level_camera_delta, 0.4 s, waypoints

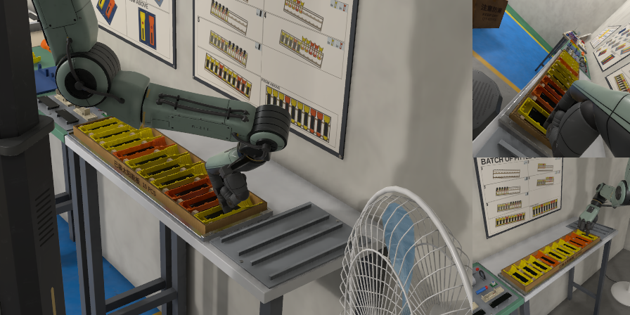R 4 838 1395, 8 99 7, -61 -1 80, 0, tips 27 52 97, 23 56 148, 7 53 90, -14 48 80. Base. Camera 870, 1 46 89, 100 -2 0

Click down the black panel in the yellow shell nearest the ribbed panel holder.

R500505500499500499500t500501499i499503501m500499500r500500500 B500500500
